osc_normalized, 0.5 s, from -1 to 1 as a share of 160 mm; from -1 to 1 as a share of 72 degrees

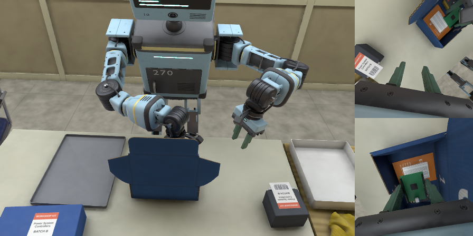R 552 35 120, 0 0 -100, 100 1 0, 51. L 558 262 247, -1 -17 -99, -82 -56 10, 40. Base. Camera 1314 71 934, -78 -3 -62, -5 100 1

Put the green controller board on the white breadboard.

[0.004, 0.045, -0.004, 0.001, 0.005, 0.000, 0.24, 0.000, 0.000, 0.000, 0.000, 0.000, 0.000, 0.27, 0.000, 0.000, 0.000]
